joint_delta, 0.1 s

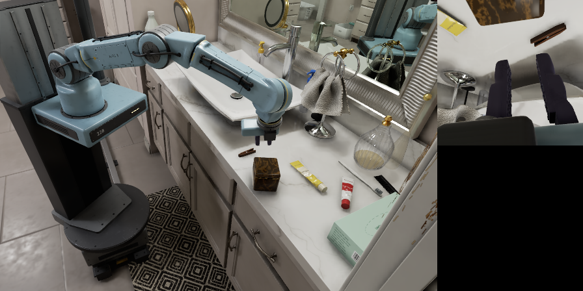R joints -3 66 2 42 -8 87 35, 760 100 975, -3 31 -95, -88 -45 -12, 24. Torso joints 578. Base. Camera 949 -583 1489, -36 70 -62, 87 49 4

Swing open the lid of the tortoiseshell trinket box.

R504522509470493507509500 B500500500
